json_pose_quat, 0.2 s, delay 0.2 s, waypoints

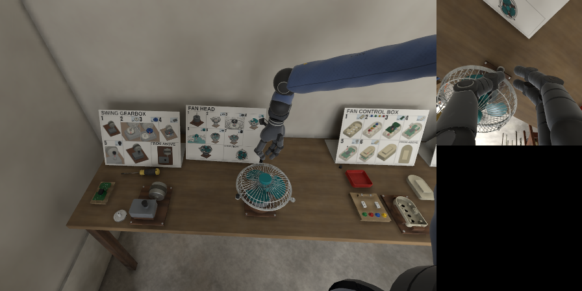R 712 -387 186, -2 5 -100, 24 -97 -5, 16, tips 0 -20 177, 15 18 178, -15 19 178. Base. Camera 137 -28 888, 69 -16 -71, -23 -97 0
{"arm": {"position": [0.712, -0.387, 0.186], "rotation": [0.026, -0.992, -0.122, 0.007], "gripper": 0.016, "thumb": [0.000, -0.020, 0.177], "index": [0.015, 0.018, 0.178], "middle": [-0.015, 0.019, 0.178]}, "base": [0.000, 0.000, 0.000]}

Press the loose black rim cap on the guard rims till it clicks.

{"arm": {"position": [0.712, -0.386, 0.178], "thumb": [0.000, -0.021, 0.176], "index": [0.015, 0.019, 0.178]}}
